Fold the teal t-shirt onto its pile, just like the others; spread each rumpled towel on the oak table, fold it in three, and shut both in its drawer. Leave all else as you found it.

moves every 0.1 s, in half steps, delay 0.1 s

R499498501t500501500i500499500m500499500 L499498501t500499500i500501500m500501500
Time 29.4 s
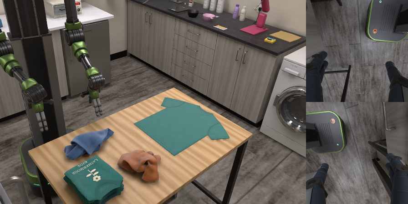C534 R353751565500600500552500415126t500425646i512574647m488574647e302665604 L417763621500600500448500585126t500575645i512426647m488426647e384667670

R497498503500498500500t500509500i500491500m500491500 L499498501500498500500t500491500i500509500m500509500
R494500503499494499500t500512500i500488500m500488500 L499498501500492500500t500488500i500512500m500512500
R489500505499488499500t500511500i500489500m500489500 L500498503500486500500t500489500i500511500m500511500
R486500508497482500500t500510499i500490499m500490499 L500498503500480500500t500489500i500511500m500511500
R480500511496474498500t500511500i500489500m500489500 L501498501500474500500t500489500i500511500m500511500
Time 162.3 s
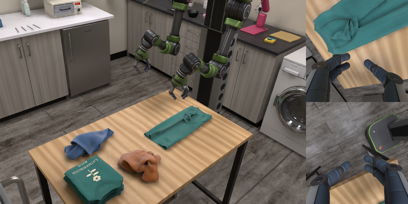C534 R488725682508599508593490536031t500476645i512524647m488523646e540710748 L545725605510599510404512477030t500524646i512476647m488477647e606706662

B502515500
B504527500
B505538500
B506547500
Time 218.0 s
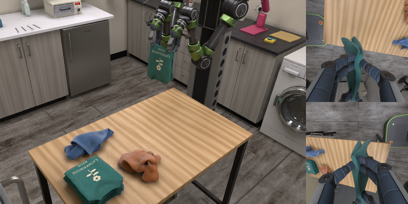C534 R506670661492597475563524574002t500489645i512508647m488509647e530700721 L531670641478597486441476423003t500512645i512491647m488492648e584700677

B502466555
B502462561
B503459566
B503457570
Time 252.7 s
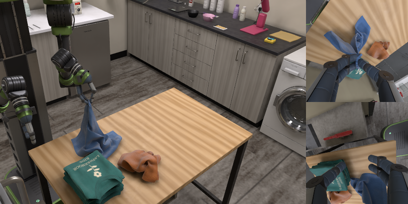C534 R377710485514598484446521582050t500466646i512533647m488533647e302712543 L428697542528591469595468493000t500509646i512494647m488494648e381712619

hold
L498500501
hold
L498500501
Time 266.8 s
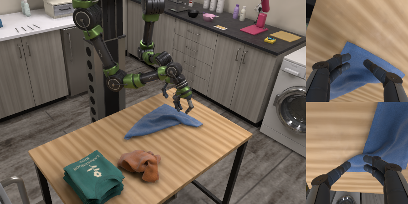C534 R550728575506600502423503564028t500477645i512522647m488522647e455704607 L534738624496598483596500473028t500523646i512478646m488478646e492709715

R560542523503490501500 L482520498
R557546522503492501500 L483522496498506501500
R554546525502492499500 L484526498
R551548524502492499500 L486528497
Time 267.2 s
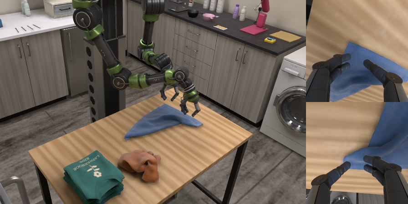C534 R560735578505600504420501560028t500477645i512522647m488522647e461701607 L531741624494598482595500469028t500523646i512478646m488478646e491708718

R548548523500492500500 L486528497
R546548520500494500500 L489528498
R542546521500494500500 L489528498
R536540519502494499500 L492526498
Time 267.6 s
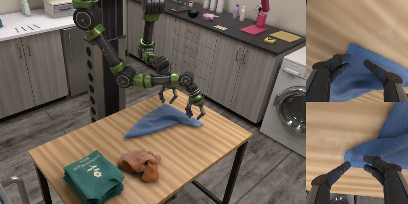C534 R568743582504600505417501556028t500477645i512522647m488522647e467698607 L530746623494598483595501469028t500523646i512478646m488478646e492708719

R530536517 L492522498
R525528513502496499500 L494518499
R517522508 L494512499
R510512505500498500500
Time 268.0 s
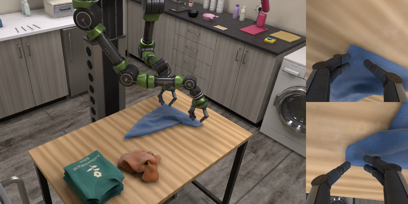C534 R573749584504600506416500554028t500477645i512522647m488522647e471695608 L529750623494598482595501468028t500523646i512478646m488478646e492708720

L497504499
hold
hold
hold
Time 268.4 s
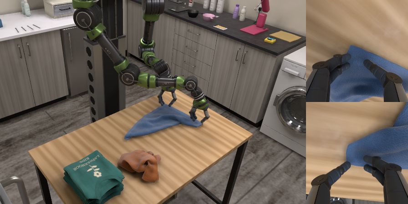C534 R574750585504600506416500554028t500477645i512522647m488522647e472694608 L529751623494598482595501469028t500523646i512478646m488478646e492707720

R498500501
R498504501 L497504499
R498510501 L497508499
R498514501 L497514499
R498516501 L497514499
R496514500 L497514499
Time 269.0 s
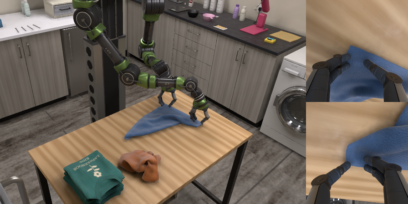C534 R575752585504600506416500554028t500477645i512522647m488522647e473694608 L529752623494598482595501468028t500523646i512478646m488478646e492707720

R497512499 L497510499
R497510499 L497510499i500499501
L497508499
L497506499
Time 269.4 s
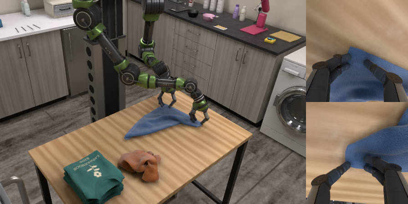C534 R575753585504600506416500554028t500477645i512522646m488522647e473694608 L528753623494598482595500468028t500523646i512479646m488478646e492707720

hold
R497506499 Li500498502
L499504498
Li500497502
Ri500500501 Lt500499499
Li500497502
Rt500499500
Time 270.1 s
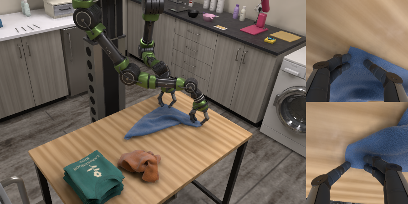C534 R575753585504600506416500554028t500477645i512522646m488522646e473694607 L528753623493598483595501468027t500523645i512479646m488478646e492708720

Rt500499501i500499502
Li500496502
Rt500503500i500497501m500496500 Lt500497500i500502501m500503500
Rt500506500i500494500m500495500 Li500504501m500504501
R497506499 Lm500504500
Rt500506500i500499500m500495500 Lt500497500i500505500m500505500
Rt500506500m500495500 L500504500t500497501i500499500m500505500
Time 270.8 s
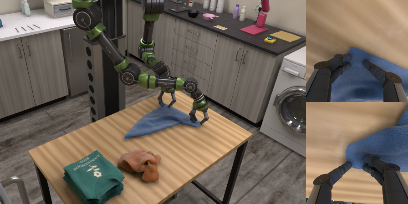C534 R574753585503600506416500554021t500481646i512520647m488519647e473694607 L528753623493598483595501468023t500520645i512481647m488481647e492708720

Rt500506500m500495500 Lt500496501m500505500
Rt500506500m500495500 Lt500496500m500505500
Rt500506500m500494500 Lt500495500m500505500
Rt500506499 L498506501t500494500m500505500
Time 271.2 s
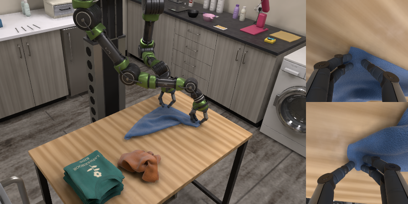C534 R575753585504600506416500554013t500487646i512521646m488515647e473694607 L528753623493598483595501468017t500517646i512480646m488486647e492708720

Rt500506499m500494499 Lm500505500
Rt500506500m500493499 Lt500494500m500505500
Rm500493499 Lt500493499i500499501m500505500
Rt500505500m500497499 Lt500495499m500505500
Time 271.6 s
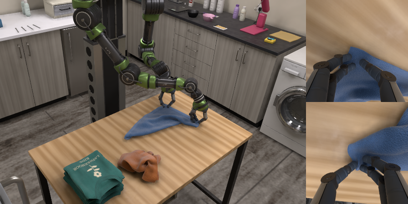C534 R574753585504600506416500554006t500493645i512520646m488512648e473694607 L529753623494598482595501468011t500514646i512480646m488491647e492708720

Rt500504498i500497500m500494498 Lt500498499m500505500
Rt500510494i500492498m500488495 Lm500506500
Rt500516491i500487496m500483493 Lt500491496i500504499m500504497
Rt500516491i500486496m500482493 Lt500479490i500513496m500512493
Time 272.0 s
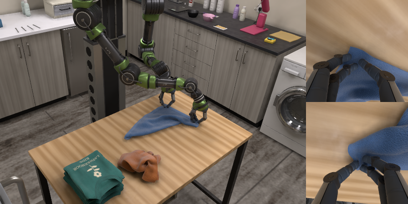C534 R574753585504600506416500554002t500496645i512520646m488512648e473694607 L529753623494598482595500468007t500512646i512480646m488497647e492708720

Rm500482493 L498504501t500469481i500522491m500519487
Lt500471481i500522491m500519488
L497502499t500477485i500515494m500520488
L497502499t500482488i500511496m500519489
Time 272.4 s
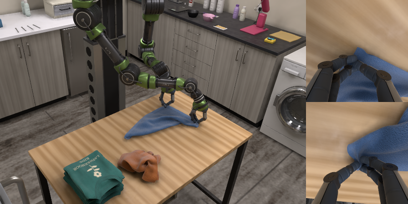C534 R575753585504600506416500554000t500498644i512515645m488511647e473694607 L529754623493598483595501469000t500498640i512493641m488501644e492708720

L497504499t500482488i500510496
R498498501 L498498501t500506506i500496505m500499503
hold
Lt500504504
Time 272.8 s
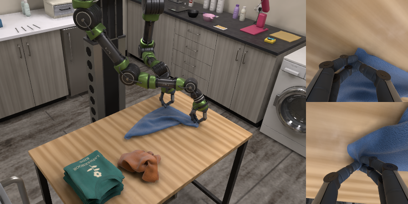C534 R574753585504600506416500554000t500498644i512515645m488511647e473694607 L528754623494598482595501469000t500498641i512493642m488501644e492707720

Lt500501502i500500502
Li500501502
R497500499 L497502499t500511502i500498502m500491500
L500494500t500522501i500488502m500484499
L502488499t500534500i500476501m500475500
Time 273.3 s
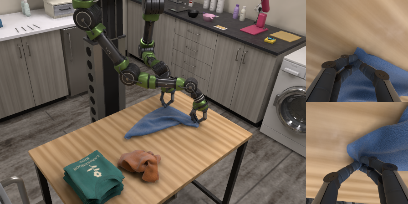C534 R575753585504600506416500554000t500498644i512514645m488511648e473694608 L529753623494598482595500468000t500501644i512493646m488499647e492707720

L503484498500502500500t500528500i500472500
L503484498502506499500t500512500i500476499m500485500
L505488497504516495500t500501501i500492500m500493500
L507494496507526493500t500497501i500503501
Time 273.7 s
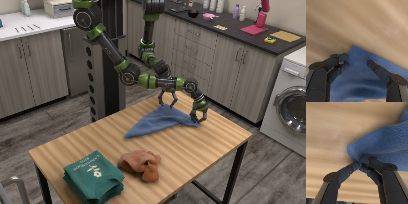C534 R575753585504600506416500554000t500498644i512514645m488511648e473694608 L529751622493598483595501467042t500532645i512469646m488476647e492708720

L508498495509534492500i500507501
L510500493509536492500i500506500
L510502493509538492500
L509502496509538492500
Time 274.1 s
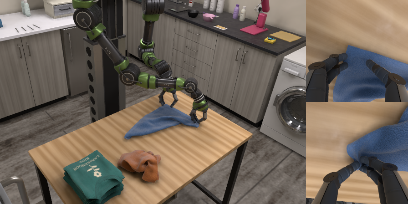C534 R575753585504600506416500554000t500498644i512514645m488511648e473694608 L531751622495599488588499453040t500529646i512471647m488473647e492708718

L507502496509538492500
L503502498507534493500
L501502497506524494500
L500504500
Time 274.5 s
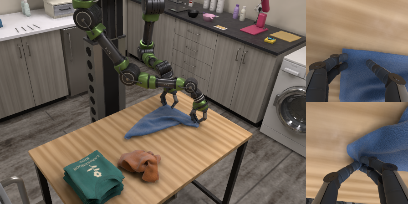C534 R575753585504600506416500554000t500498644i512514645m488511648e473694608 L532751621497600494577498436039t500529646i512472646m488473647e491709716

hold
L498504501
L497502499
hold
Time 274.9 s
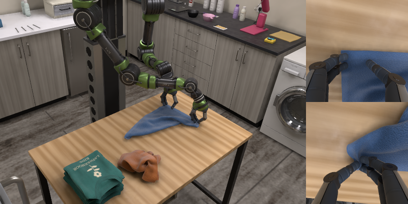C534 R575753585504600506416500554000t500498644i512514645m488511648e473694608 L533752621498600495573498432039t500529646i512472646m488473647e491709716

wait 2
L498500501
L497504502501500502500
L497508502502500503500
L495510503505500504500
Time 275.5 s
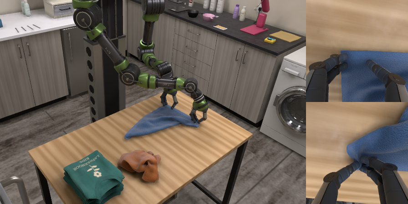C534 R575753585504600506416500554000t500498644i512514645m488511648e473694608 L532752621498600495573498432039t500529646i512472646m488473647e491709716

L495510503505500504500
L495510503
L495510503
L495508503t500499500
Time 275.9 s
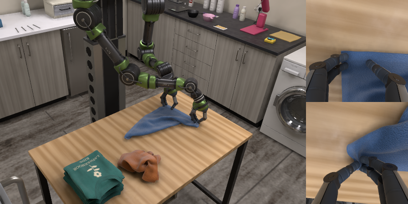C534 R575753585504600506416500554000t500498644i512514645m488511648e473694608 L532753621496600497573501432039t500529646i512473646m488474646e491709715

L495506503
Li500499501
L497504502t500498499
hold
L497506502m500498500
Lm500498501
Lt500499500i500498501
Lm500497501
Lt500499501
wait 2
L495506503t500495500i500504501m500504501
Lt500494500m500505500
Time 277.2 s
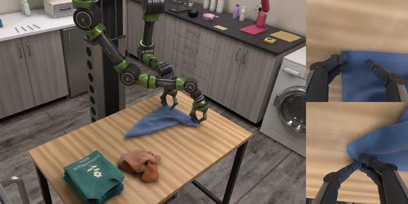C534 R574753585504600506416500554000t500498644i512514645m488511648e473694608 L532753621496600498573501432037t500528646i512473646m488473647e491709715

L493506504i500505500
L493506504t500499500i500506500m500506500
L492506505i500506500m500506500
L492506505t500499499i500506500
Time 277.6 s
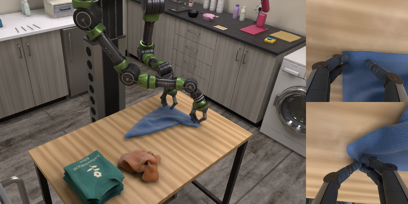C534 R574753585504600506416500554000t500498644i512514645m488511648e473694608 L532753622496600498573501432032t500527646i512477647m488478647e491709715

L492506505i500506499m500506499
L492506505t500498499i500506499m500506499
L493504507t500498500i500506500
L493504507t500499499m500505500
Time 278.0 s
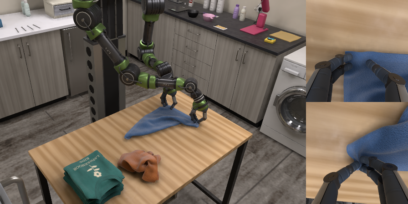C534 R574753585504600506416500554000t500498644i512514645m488511648e473694608 L531753622496600498573501432029t500529646i512483646m488484646e491709716

L493506507i500504500
L492506505t500498499i500505500m500504500
L492506505t500499499i500505500m500504500
L493504507t500499500i500505500m500504500
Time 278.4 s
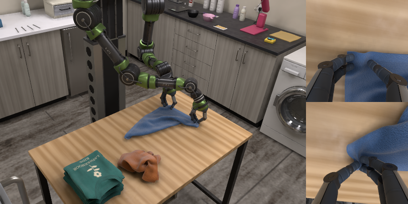C534 R574753585504600506416500554000t500498644i512514645m488511648e473694608 L531753623496600498573501432028t500532646i512487646m488488646e491708717

L493506507t500499500i500505500m500504500
Lt500499500i500505500m500504500
L495504503t500499499i500505500m500504500
Li500505500m500504500
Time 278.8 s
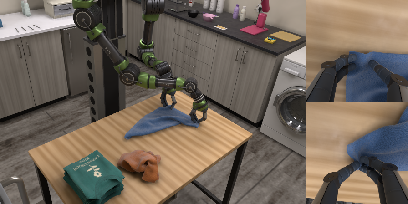C534 R574753585504600506416500554000t500498644i512514645m488511648e473694608 L530753623496600497573501432026t500535646i512492646m488492646e491708718

L497506502t500499499i500505500m500504500
Lt500499500i500505500m500504500
Lt500500501i500505500m500504500
Lt500499500i500499500m500499500
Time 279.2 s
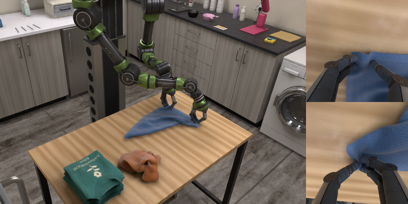C534 R574753585504600506416500554000t500498644i512514645m488511648e473694608 L530753624496600498573501432023t500537645i512497646m488496646e491708718

Lt500485497i500508496m500509496
Lt500472492i500516491m500517491
Lt500465487i500522487m500522487
L495504503501500502500t500468488i500519489m500519489
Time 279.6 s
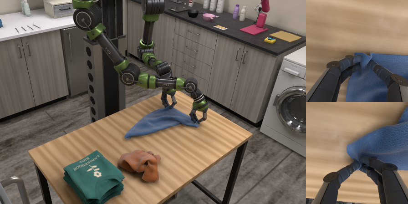C534 R574753585503600506416500554000t500498644i512515645m488511648e473694608 L530754623496600497573501432007t500529644i512504643m488506642e491708718

Li500519489m500513493
Lt500474490i500519489
hold
Li500519488m500513492
L496502505t500473489
R498494497 L498498504502500499500
R497488495499504498500 L498494504501502497500
